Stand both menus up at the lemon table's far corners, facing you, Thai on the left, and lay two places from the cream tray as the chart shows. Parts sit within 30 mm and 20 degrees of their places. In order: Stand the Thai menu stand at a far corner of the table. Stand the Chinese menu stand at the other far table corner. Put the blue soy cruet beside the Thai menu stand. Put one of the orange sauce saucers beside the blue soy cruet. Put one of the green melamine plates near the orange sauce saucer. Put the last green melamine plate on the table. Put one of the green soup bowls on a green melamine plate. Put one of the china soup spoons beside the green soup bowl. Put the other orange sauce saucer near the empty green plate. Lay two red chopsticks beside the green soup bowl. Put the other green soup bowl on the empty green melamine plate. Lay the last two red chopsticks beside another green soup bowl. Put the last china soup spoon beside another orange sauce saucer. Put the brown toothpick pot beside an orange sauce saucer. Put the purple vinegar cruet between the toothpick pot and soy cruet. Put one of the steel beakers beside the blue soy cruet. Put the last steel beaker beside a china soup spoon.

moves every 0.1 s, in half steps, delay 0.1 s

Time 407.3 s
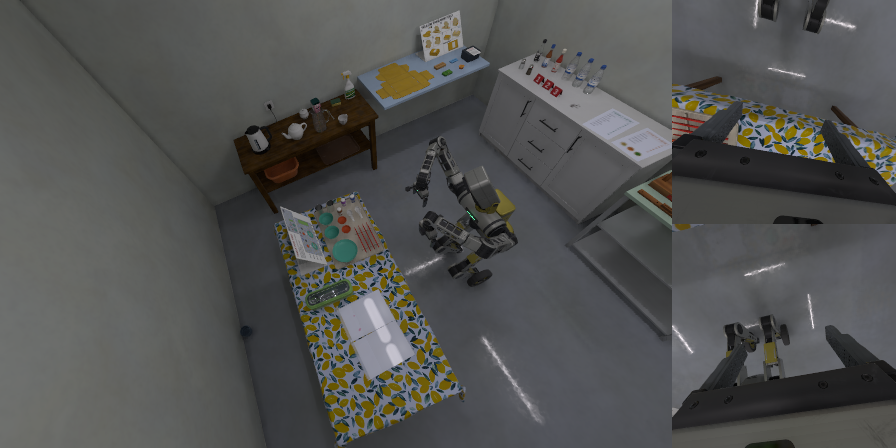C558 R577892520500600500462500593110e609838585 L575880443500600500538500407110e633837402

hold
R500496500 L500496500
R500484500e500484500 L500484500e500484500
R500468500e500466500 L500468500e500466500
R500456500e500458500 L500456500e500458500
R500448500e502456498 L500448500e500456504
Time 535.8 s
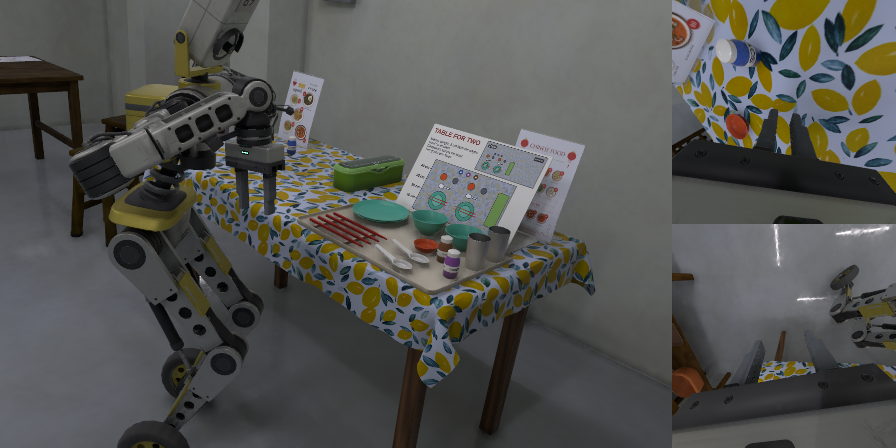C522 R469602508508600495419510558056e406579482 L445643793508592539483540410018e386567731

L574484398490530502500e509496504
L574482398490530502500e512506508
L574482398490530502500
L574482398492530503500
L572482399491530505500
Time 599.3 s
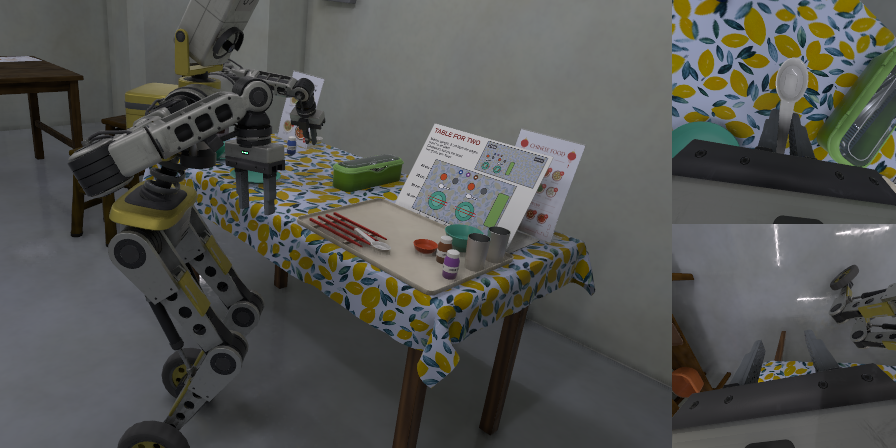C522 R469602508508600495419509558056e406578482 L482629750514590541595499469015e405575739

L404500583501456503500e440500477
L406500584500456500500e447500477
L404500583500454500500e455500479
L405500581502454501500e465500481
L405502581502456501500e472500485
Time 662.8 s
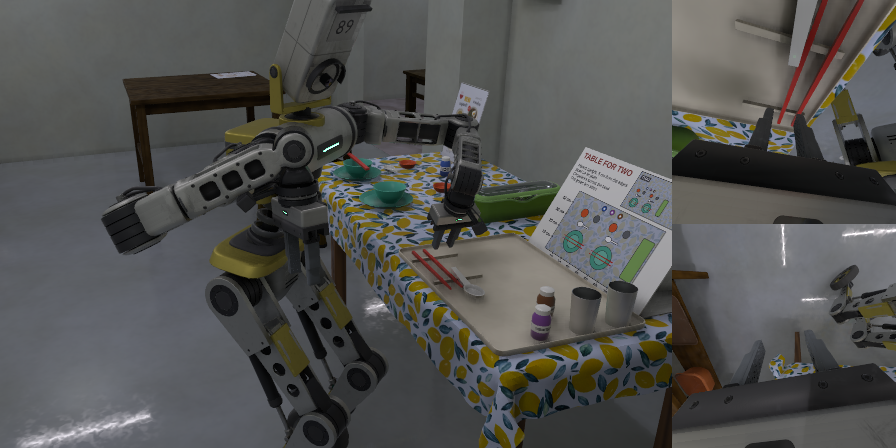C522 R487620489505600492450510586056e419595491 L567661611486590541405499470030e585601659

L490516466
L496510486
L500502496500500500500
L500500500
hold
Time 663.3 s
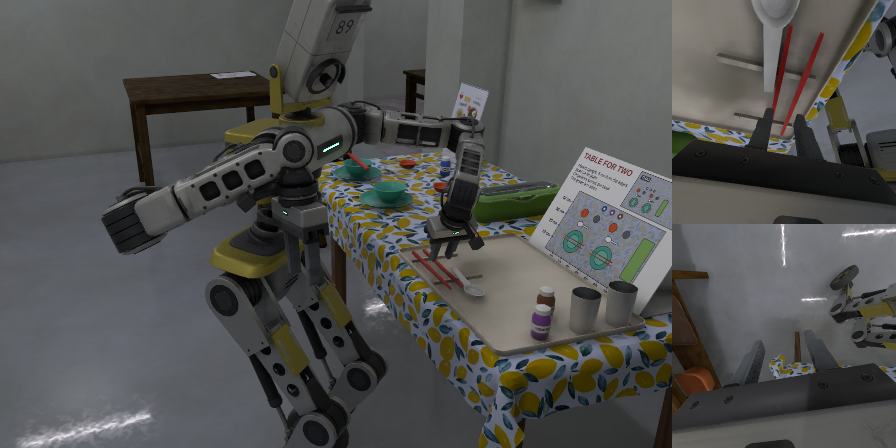C522 R487620489505600492450510586056e419595491 L565664602488589543404501473030e585600648

L500500500500500500519
L500500500
hold
hold
L500506504
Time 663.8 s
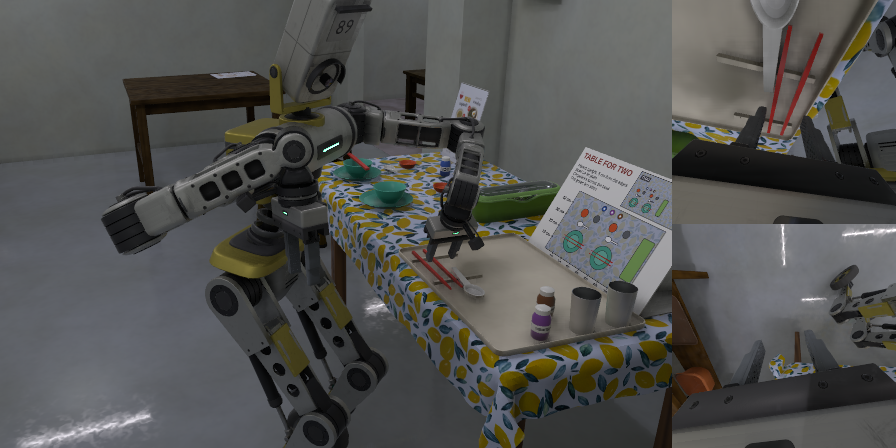C522 R487620489505600492450509586056e419595491 L564664602488589543404501473049e585600648

L496522514498500500500
L494536522
L492540524
L494538520498500500500
L494530516
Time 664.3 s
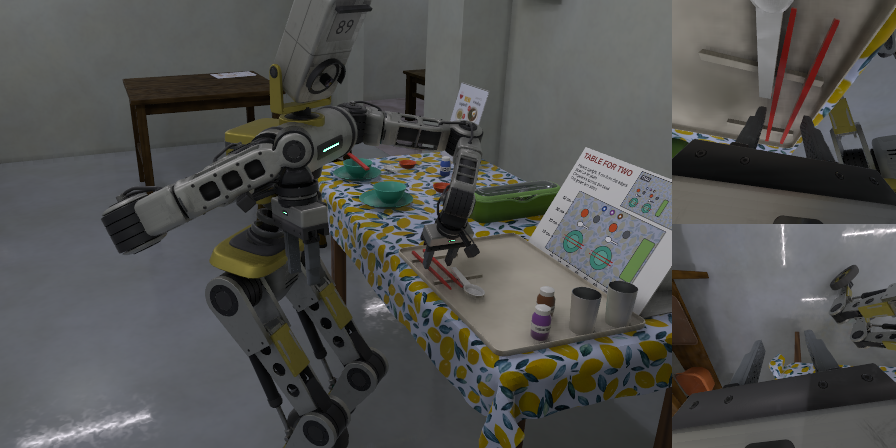C522 R487620489505600492450509586056e419595491 L563673607488590542404500473049e585604652

L496520512
L500510506
hold
hold
L500500498500500500460
L500500498500500500460
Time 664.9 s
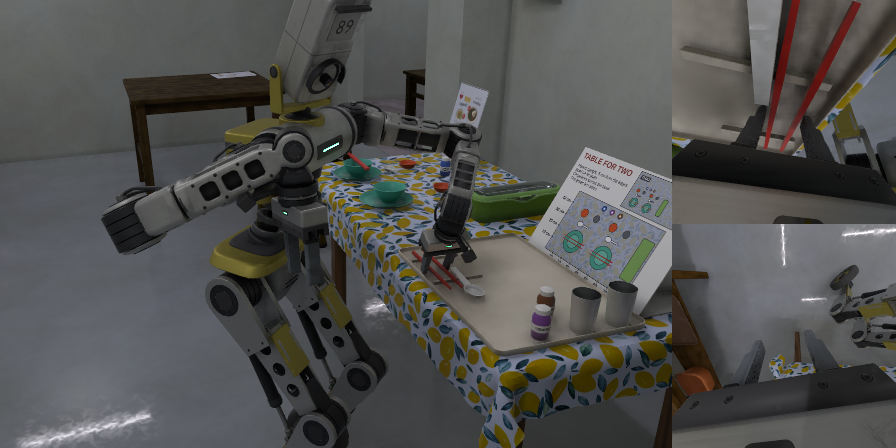C522 R487620489505600492450509586056e419595491 L563676609488590542404500473049e584606654

L500500500500500500460
hold
hold
hold
hold
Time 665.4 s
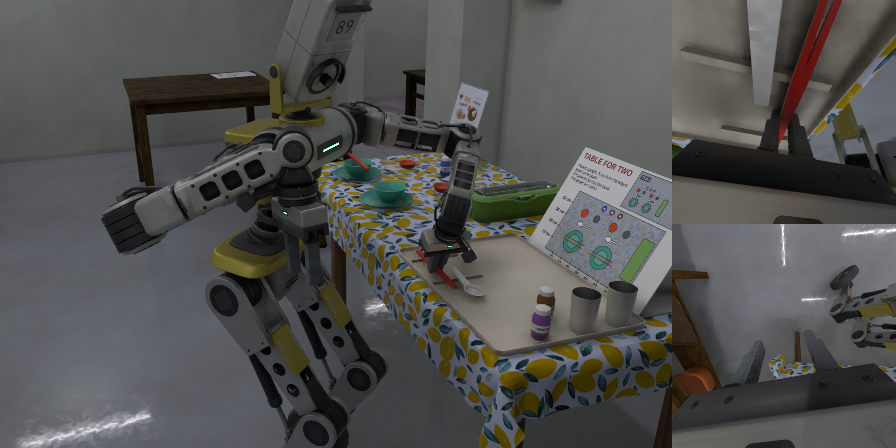C522 R487620489505600492450509586056e419595491 L563676609488590542404500473013e584606653

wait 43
L500498500
L500480498
L498456500502498500500
L500448524502482502500
L504454552500462502500
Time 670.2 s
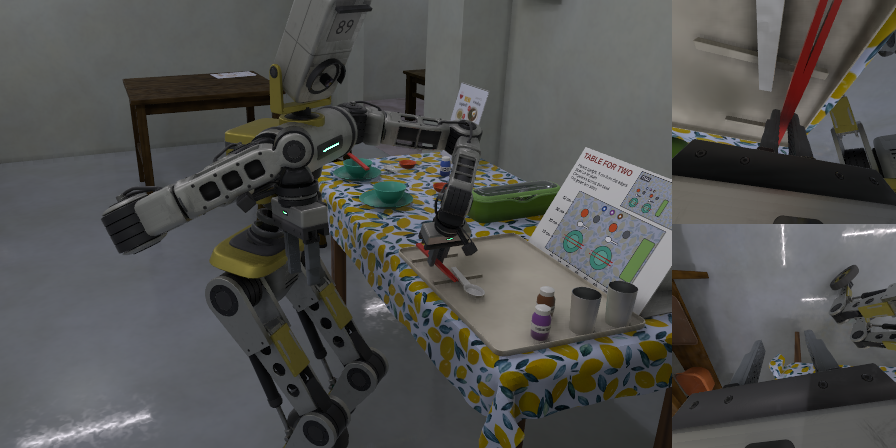C522 R487620489505600492450509586056e419595491 L562670609487590542404500471013e585604654

L506468570500450500500
L506482576502446500500
L506488576502446500500
L506490576500444500500
L508492578500444500500
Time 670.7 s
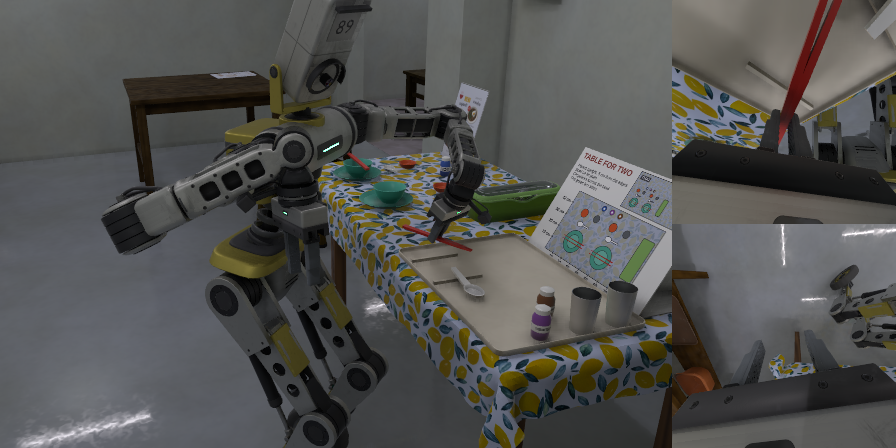C522 R487620489505600492450509586056e419595491 L564663629469590531430500429013e580599680

L508492578500444500500
L506490574500446502500
L506490574502446500500
L502490574502444500500
L496490576500444500500
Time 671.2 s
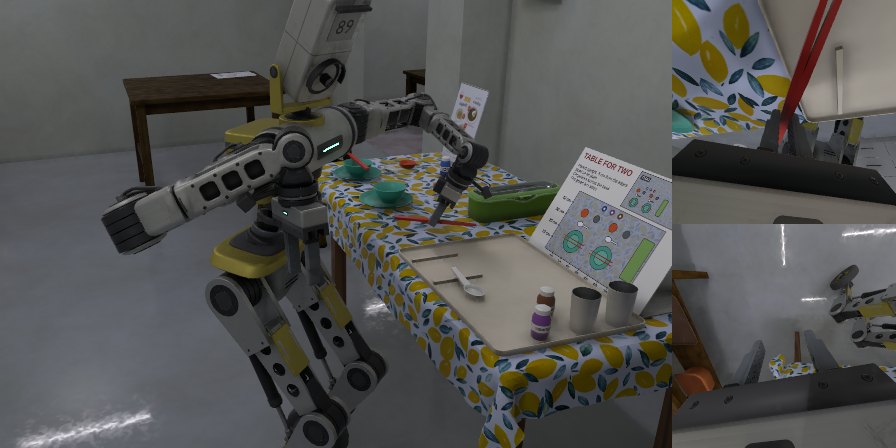C522 R487620489505600492450509586056e419595491 L566660650457590510477500403013e562596706

L490490576500446500500
L486492574500446500500
L480492574500444500500e396490544
L478490574502444500500e394494534
L478490574502446500500e396496524
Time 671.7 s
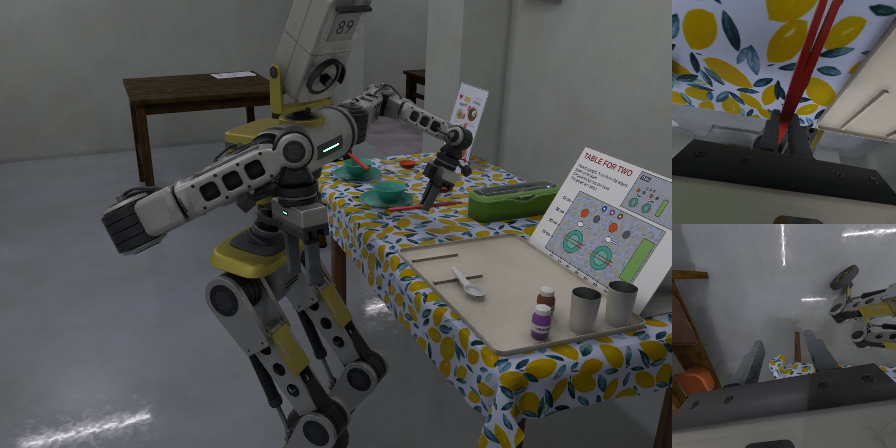C522 R487620489505600492450509586056e419596491 L563658671459590486531500405013e534591723

L478490574500446500500
L478490576500444502500
L478490576500444502500
L480492576500446500500e414496494
L480492576502444500500e422500490
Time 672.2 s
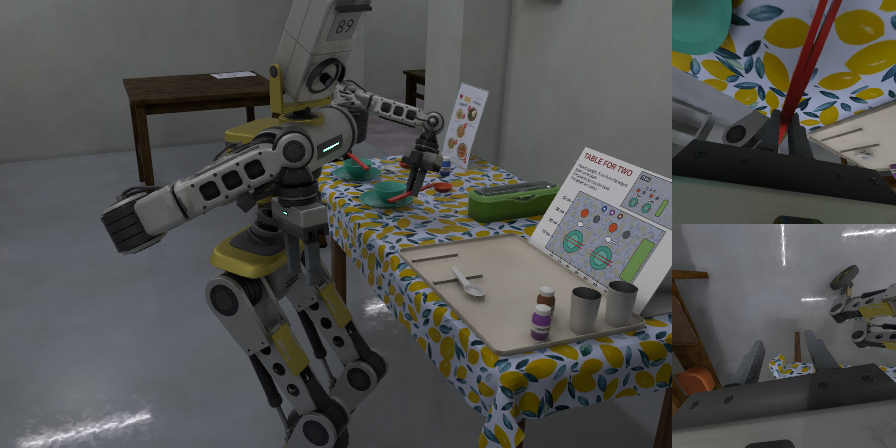C522 R487620489505600492450509586056e419595491 L556655692471590467575500434013e506589726

Re500500500 L480490578502444500500e432496486
L482490578500446500500e438492484
Re502504498 L482490578500446500500e450498486
L482490578500444500500e452500484
L480494580500444500500e462498486
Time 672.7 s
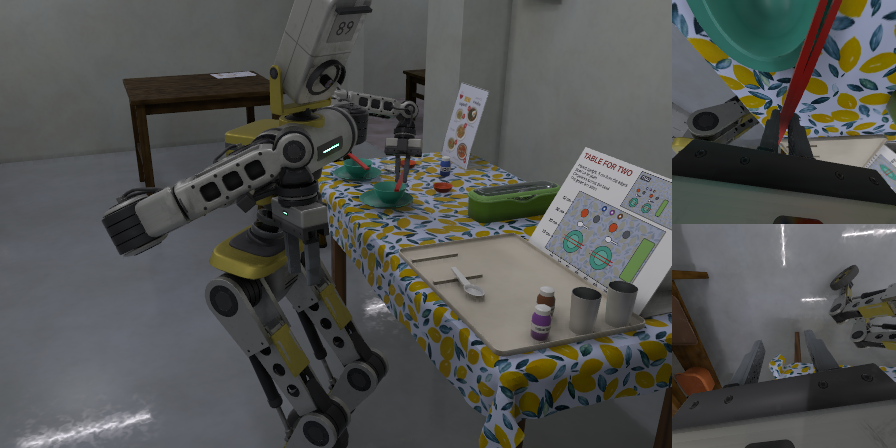C522 R487619489505600492450510586056e419596491 L551652716495590456599500488013e485588722

L480496580502446500500e470500488
L484508570502452500500e476506490
L486524558500460500500
L492540536500474500500
L498554514
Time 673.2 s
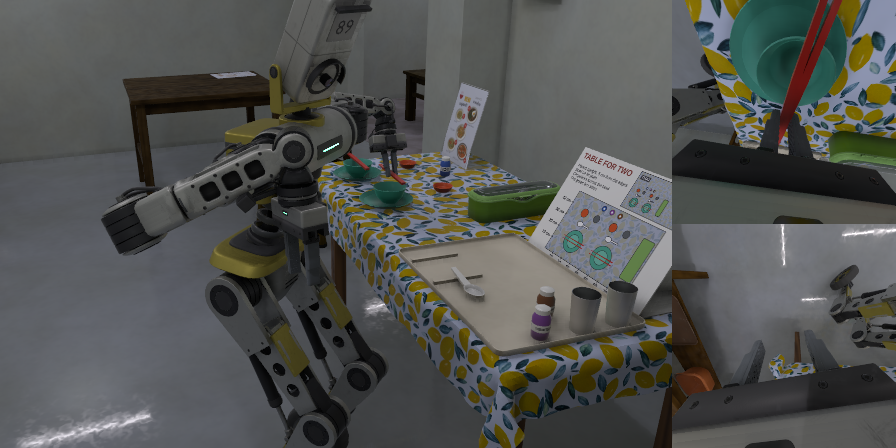C522 R487620489505600492450509586056e419596491 L547655733512590457596500528013e480590720

L502550502
L502538500e512498506
L500520500e510488504
L498506500
hold
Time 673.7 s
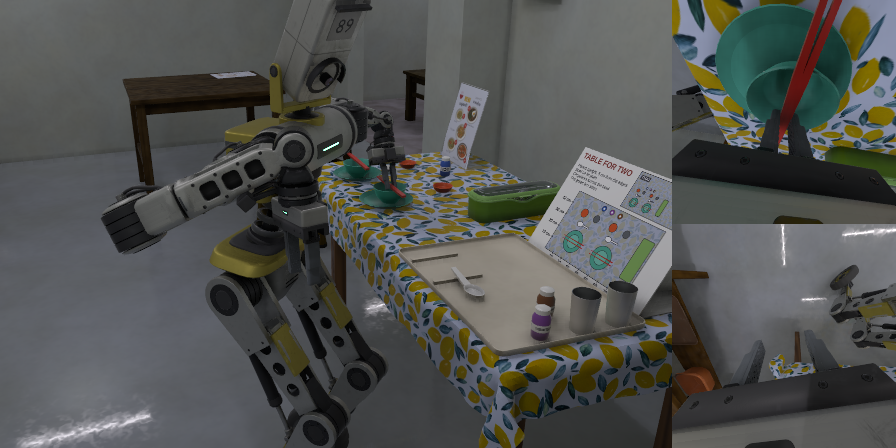C522 R487620489505600492450509586056e419595491 L547665734513590458596500529013e482592721

hold
hold
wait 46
L500500500500500500527
hold
hold
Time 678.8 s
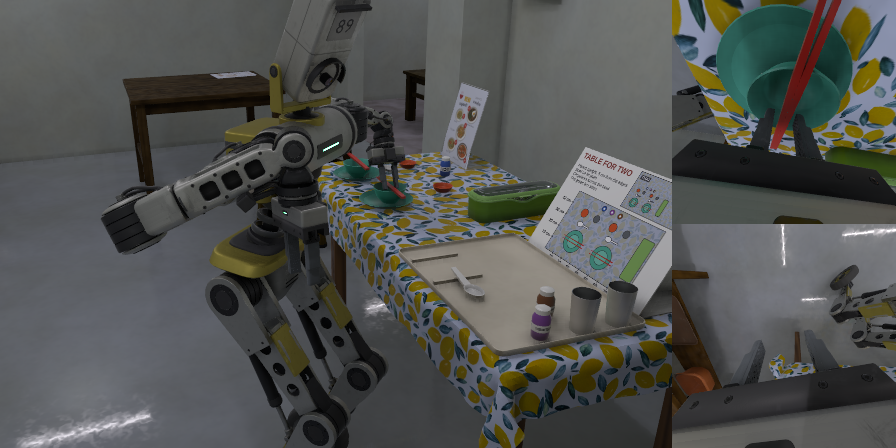C522 R487620489505600492450509586056e419595491 L547665734513590458596500529039e482592721

hold
L500494502
L498466508500502500500
L500446502502508500500
L516460466504528502500
L532484430506548502500e528486510
